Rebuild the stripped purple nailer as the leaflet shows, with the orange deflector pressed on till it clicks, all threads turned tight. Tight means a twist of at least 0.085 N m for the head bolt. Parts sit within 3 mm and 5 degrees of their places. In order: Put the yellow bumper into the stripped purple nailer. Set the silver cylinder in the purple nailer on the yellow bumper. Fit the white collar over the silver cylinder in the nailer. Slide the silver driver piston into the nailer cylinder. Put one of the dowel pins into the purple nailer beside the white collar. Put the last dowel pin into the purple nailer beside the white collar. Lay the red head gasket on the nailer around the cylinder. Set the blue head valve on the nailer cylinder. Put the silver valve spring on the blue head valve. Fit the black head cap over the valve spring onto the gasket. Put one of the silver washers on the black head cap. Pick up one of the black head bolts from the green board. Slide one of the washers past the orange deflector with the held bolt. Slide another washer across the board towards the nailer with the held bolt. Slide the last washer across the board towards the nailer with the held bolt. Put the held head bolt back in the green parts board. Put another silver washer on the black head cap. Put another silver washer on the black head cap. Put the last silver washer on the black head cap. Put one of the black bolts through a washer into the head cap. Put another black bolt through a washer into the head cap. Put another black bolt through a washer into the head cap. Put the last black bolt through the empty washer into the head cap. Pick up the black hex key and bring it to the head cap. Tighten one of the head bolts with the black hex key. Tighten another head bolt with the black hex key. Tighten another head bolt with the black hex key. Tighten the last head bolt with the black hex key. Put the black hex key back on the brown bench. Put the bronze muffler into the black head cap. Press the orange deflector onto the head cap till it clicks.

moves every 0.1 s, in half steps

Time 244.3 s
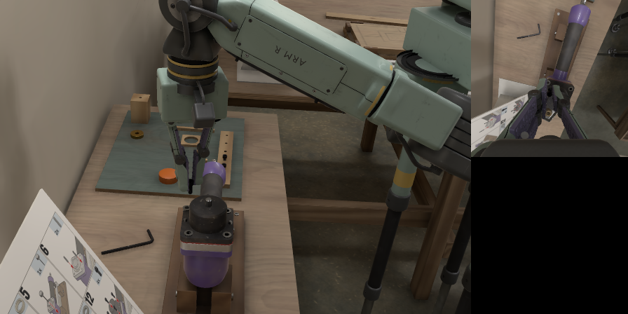C532 R492609416500600500597500523009e575581403

R500528500
R500514500
hold
hold
R496504502
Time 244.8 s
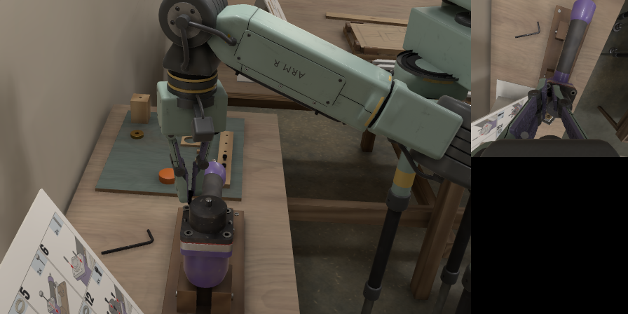C532 R492613416500600500597500523009e576583402

R495508504501498503500
R495508504
R497506501
hold
R500504500
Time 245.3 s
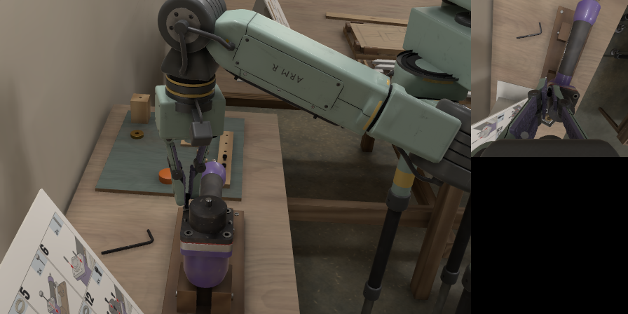C532 R491615417499600500597501524009e576584401

hold
hold
R501500498
R503500499
R504500498
R506500499
